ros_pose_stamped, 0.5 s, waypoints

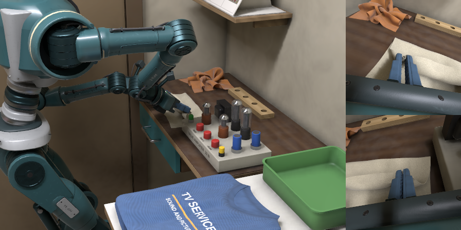R 488 -63 843, 84 1 -54, 0 -100 -1, 3. L 491 105 841, 92 6 -38, 6 -100 -1, 9. Base. Camera -286 -1537 1567, 40 82 -41, 90 -44 -1
right_pose: {position: {x: 0.4879, y: -0.0632, z: 0.8433}, orientation: {x: -0.878, y: 0.000, z: -0.479, w: 0.004}}
right_gripper: {position: 0.0025}
left_pose: {position: {x: 0.4910, y: 0.1050, z: 0.8408}, orientation: {x: -0.829, y: -0.025, z: -0.558, w: 0.020}}
left_gripper: {position: 0.0085}
base: {forward: 0.0000, left: 0.0000, turn_left: 0.000}

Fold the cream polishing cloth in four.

right_pose: {position: {x: 0.4735, y: -0.0634, z: 0.8441}, orientation: {x: -0.884, y: -0.003, z: -0.467, w: 0.002}}
right_gripper: {position: 0.0042}
left_pose: {position: {x: 0.4795, y: 0.1088, z: 0.8420}, orientation: {x: -0.821, y: -0.024, z: -0.571, w: 0.022}}
left_gripper: {position: 0.0079}
base: {forward: 0.0000, left: -0.0001, turn_left: 0.000}
